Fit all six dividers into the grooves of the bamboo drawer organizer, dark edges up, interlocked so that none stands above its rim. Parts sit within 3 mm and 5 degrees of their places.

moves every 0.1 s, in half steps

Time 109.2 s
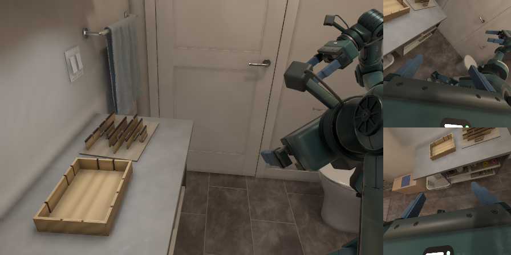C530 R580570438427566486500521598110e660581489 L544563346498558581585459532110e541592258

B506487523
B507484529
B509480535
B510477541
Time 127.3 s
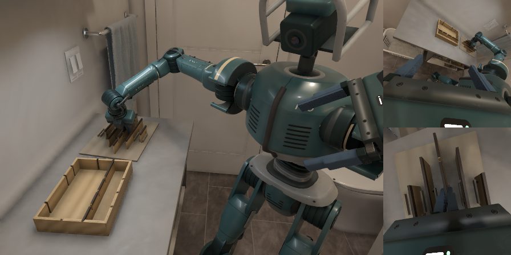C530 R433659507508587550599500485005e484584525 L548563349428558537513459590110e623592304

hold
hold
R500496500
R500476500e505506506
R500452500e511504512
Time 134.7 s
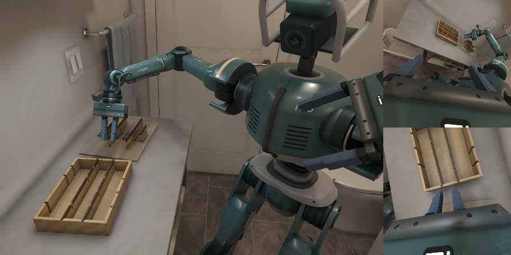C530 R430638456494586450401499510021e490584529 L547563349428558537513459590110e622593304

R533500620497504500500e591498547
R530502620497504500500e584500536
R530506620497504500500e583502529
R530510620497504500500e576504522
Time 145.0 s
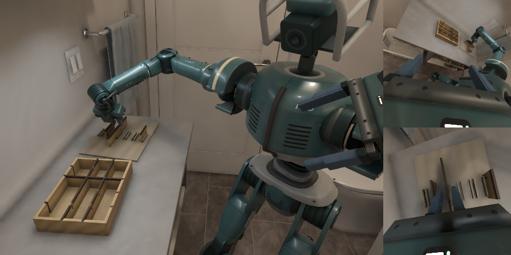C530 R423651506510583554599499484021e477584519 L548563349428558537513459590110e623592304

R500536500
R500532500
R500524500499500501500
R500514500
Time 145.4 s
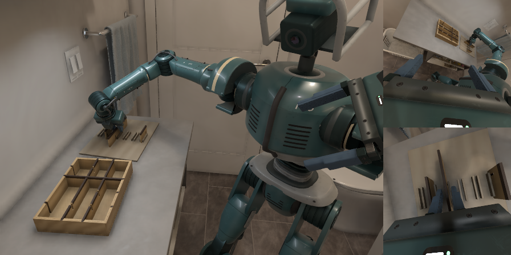C530 R423658506509584554599499484021e475585517 L548563349428558537513459590110e623592304

hold
hold
hold
R500500500500500500479
hold
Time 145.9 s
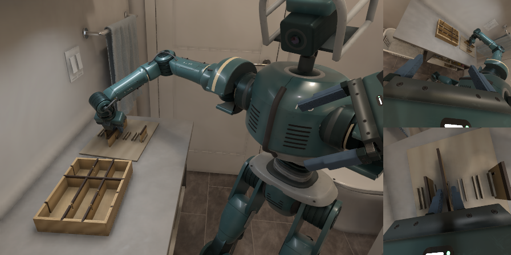C530 R423659506509584554599499484016e476585517 L548563349428558537513459590110e623592304

hold
hold
hold
hold
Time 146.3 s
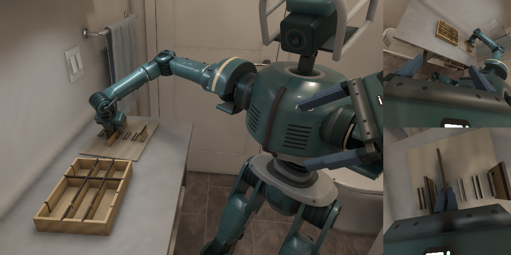C530 R423659506509584554599499484004e476585517 L548563349428558537513459590110e623592304

R500486500
R500462500
R500438500
R501420499500498500500
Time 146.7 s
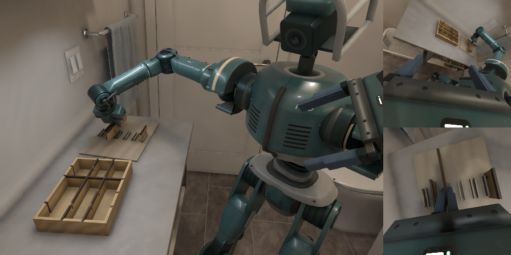C530 R423649506509584554599500484004e477584519 L548563349428558537513459590110e623592304

R501422472500488500500
R498438428500470500500
R496460391503454500500
R494478374503444500500
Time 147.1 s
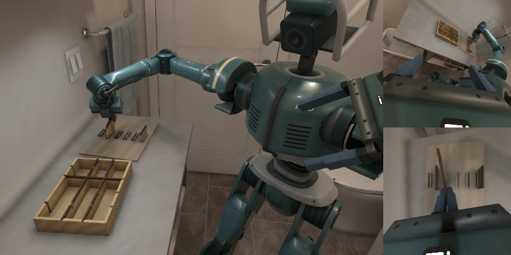C530 R422637488495583555600500509004e475584517 L548563349428558537513459590110e623592304

R494492368500440500500
R495500367499440499500e456524448
R496500364500440500500e457520439
R494500363500440500500
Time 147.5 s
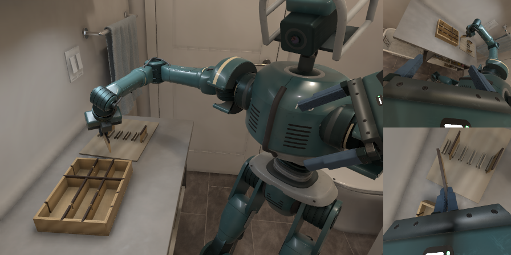C530 R422637459472583547585499552004e466590506 L547563349428558537513459590110e623592304

R497502365499440499500
R497502363499440499500
R497500363499440501500
R497500360499440501500
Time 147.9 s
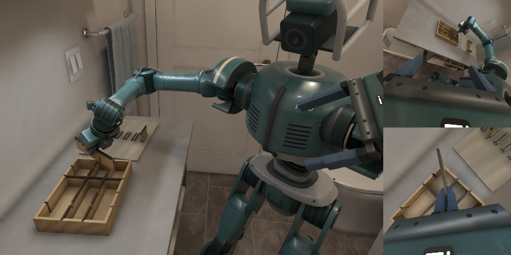C530 R421637430455584530555499584004e459594490 L547563349428558537513459590110e623592304

R498502361500440500500
R498506361499440499500e482504426
R500514368497444500500
R501526381499452501500
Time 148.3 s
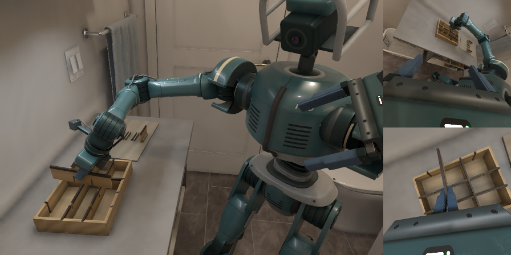C530 R421639401447584509515499599004e455596473 L548563349428558537513459590110e623592304

R501536411500466500500
R499538455499484499500
R499530487
hold
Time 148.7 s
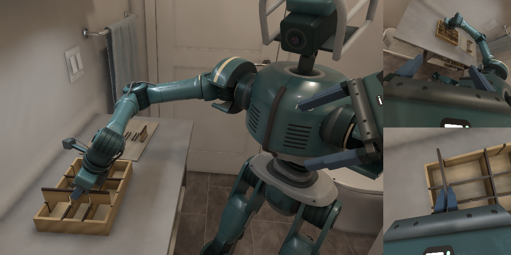C530 R422646391446584503504499600004e455600466 L547563349428558537513459590110e623592304

R500504503500500500500
R500500503
hold
hold
R497502500
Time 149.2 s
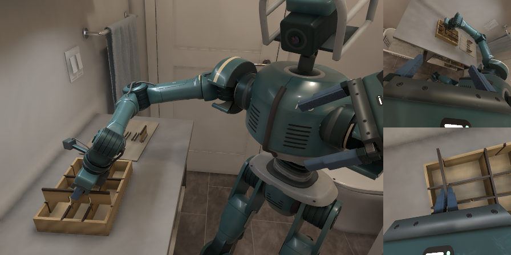C530 R422646392446584503504499600004e455600466 L548563349428558537513459590110e623592304

R497504500499502501500
R499508501
R499510501
R499514501
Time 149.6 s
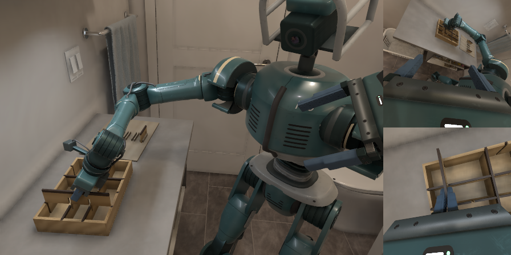C530 R421648392446584503505500600004e455600466 L548563349428558537513459590110e623592304

R500516500
R500522500
R500526500
R500534500
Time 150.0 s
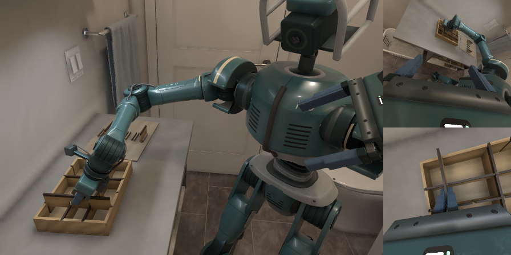C530 R421652392446584503504500600004e455602466 L548563349428558537513459590110e623592304

R499538501
R499538501
R499534501
R499530501
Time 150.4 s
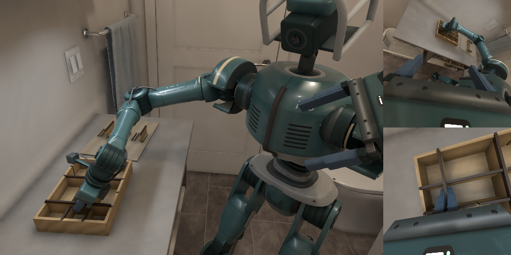C530 R421658392446584502504500600004e456604466 L548563349428558537513459590110e623592304

R499522501
R499514501
hold
hold
R499506501501500501517
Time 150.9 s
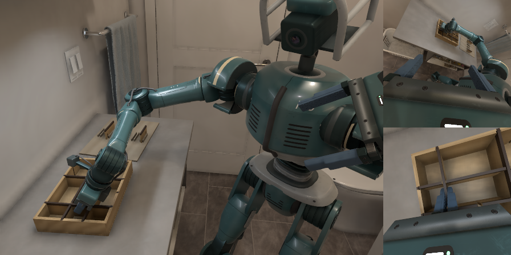C530 R421660392446584502504500600004e456605466 L548563349428558537513459590110e623592304

R499500501
R499480501
R500450503
R505424517500510500500
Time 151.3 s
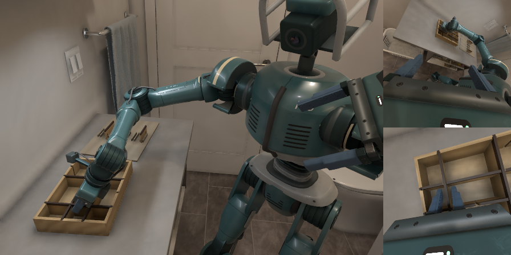C530 R421655392446584503504499600021e456604466 L547563349428558537513459590110e623592304

R512412541500522497500
R519426576500536497500e496464539
R528452608500550497500
R533476625500556497500
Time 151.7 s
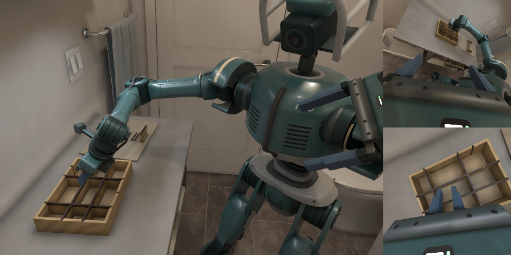C530 R425640407449585516529500596021e455597474 L548563349428558537513459590110e623593304

R533490628500556497500
R534498630500556497500
R536500628500558497500
R537502627500558497500
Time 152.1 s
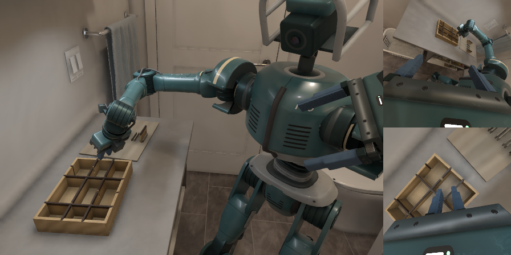C530 R432638434461586533565500576021e459595492 L548563349428558537513459590110e622592304

R537502627500556497500
R539502628499556499500
R537502624497556497500
R539502623497558497500
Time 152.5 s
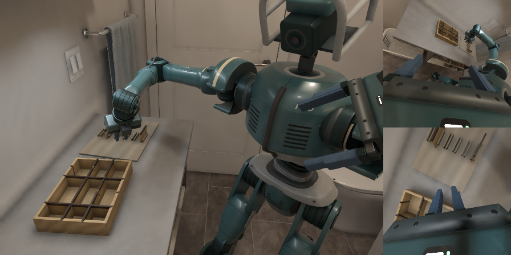C530 R439639462478587545590500544021e470588511 L548563349428558537513459590110e622592304

R539502623499558499500
R537506621499556499500
R536514617497554500500e579454560
R531528603497548500500
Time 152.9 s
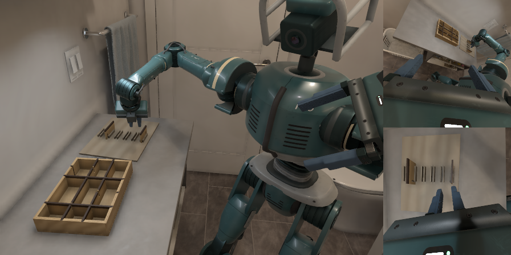C530 R446640485496587549600500508021e486578526 L548563349428558537513459590110e623592304

R526538583497540500500
R515538551500524500500
R505532520500508500500
R501518504
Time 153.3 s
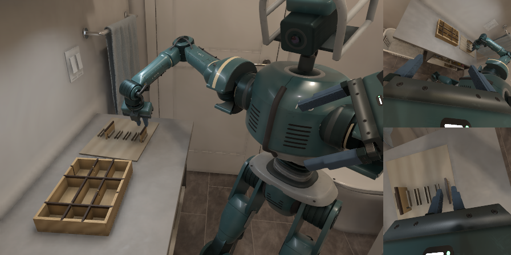C530 R451648500507588547599500484021e492574529 L548563349428558537513459590110e623592304

R500506500
hold
hold
R499514499
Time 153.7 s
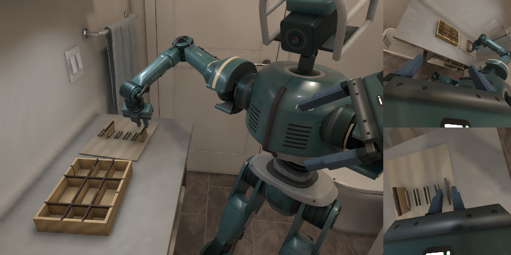C530 R451649500507588547599500484021e492574529 L548563349428558537513459590110e623592304

R497528497500500497500
R499536499
R499538499
R500532500
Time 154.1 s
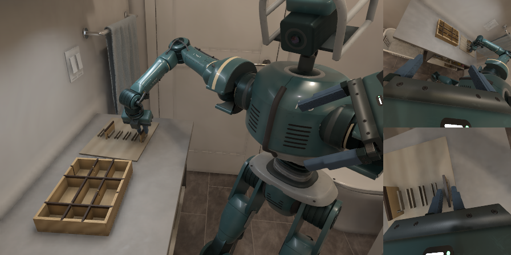C530 R451657500509588547599499484021e489575528 L548563349428558537513459590110e623592304

R500524500
R500514500
hold
hold
R500500500500500500479
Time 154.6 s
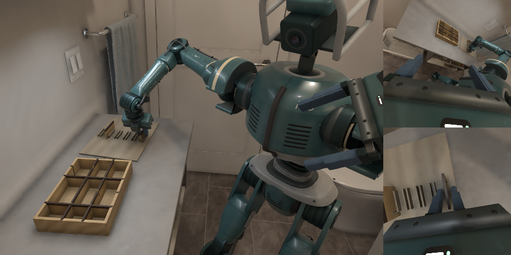C530 R451659500508588547599499484021e488576527 L548563349428558537513459590110e623592304

hold
hold
hold
hold
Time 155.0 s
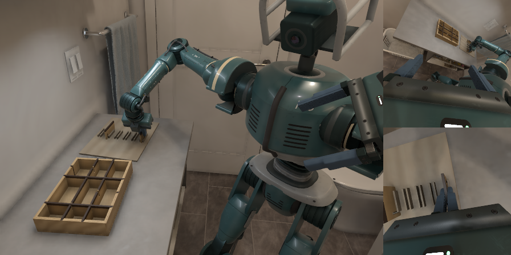C530 R451659500508588547599499484005e488576527 L548563349428558537513459590110e623592304

hold
R500496500
R500478500
R500454500
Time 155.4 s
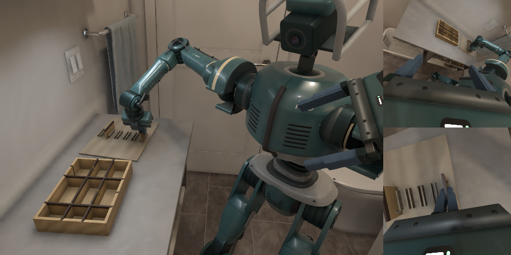C530 R451656500508588547599499484004e489575527 L547563349428558537513459590110e623592304

R501434501
R500424494500496500500e522496512
R495430463500482500500
R489444428500466500500
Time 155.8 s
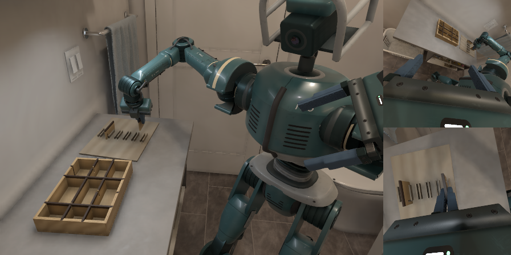C530 R450641495504588547600499493004e492574529 L548563349428558537513459590110e622593304

R483464403501450499500
R481482392500442500500
R481494389500438500500
R482498388500438500500
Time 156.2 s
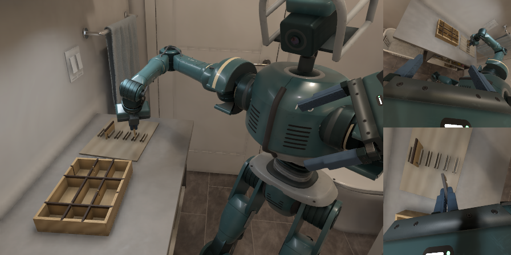C530 R446637471484588545594499535004e479582521 L548563349428558537513459590110e622592304

R481500386500438500500
R481500386500438500500
R482500385499440501500e448534428
R481500383499440501500e454524428
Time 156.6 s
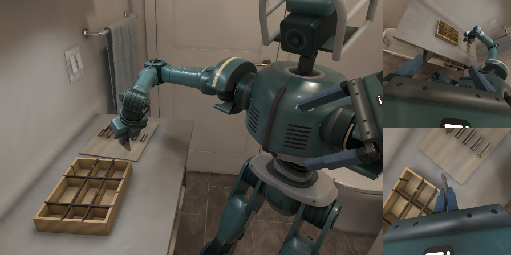C530 R443637447466588533569499573004e466591506 L547563349428558537513459590110e622592304

R481500383499438501500e461524427
R484502381500438500500e465524428
R485506382500438500500
R486512384499440501500
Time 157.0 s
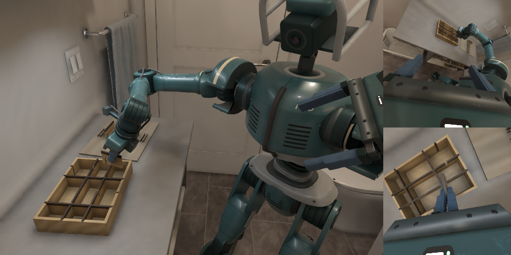C530 R439638421455588515529498596004e459595490 L548563349428558537513459590110e623592304

R486522395499448501500
R488532412500458500500
R494536447499476499500
R498534480497490500500
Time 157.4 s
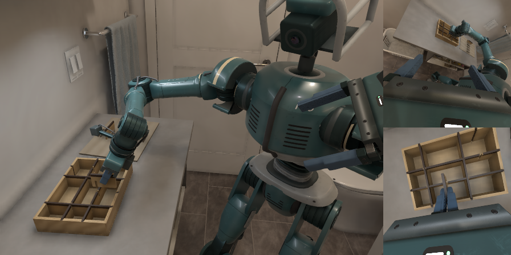C530 R438644405453588503504498600004e456600479 L547563349428558537513459590110e623592304

R499520499
hold
hold
hold
R499502501
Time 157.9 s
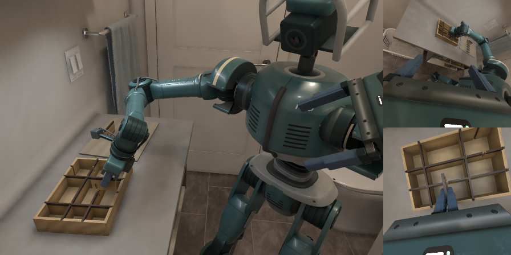C530 R438646405453588502503499600004e457600480 L548563349428558537513459590110e623592304

R499506501500502500500
R499510501
R500510500500502500500
R500512500
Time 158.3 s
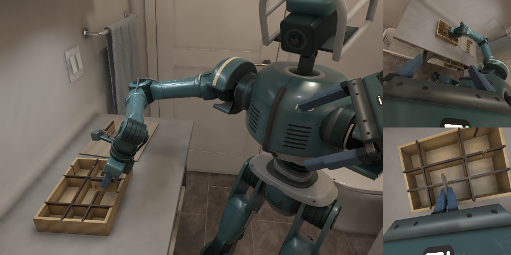C530 R437648406452588503505499600004e457601480 L548563349428558537513459590110e623592304

R500516500
R500522500
R501526501
R501530501
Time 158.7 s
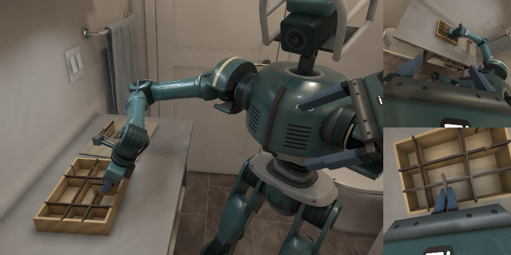C530 R438652406452588503505499600004e457603480 L548563349428558537513459590110e623592304

R500532500
R500522500
hold
hold
hold
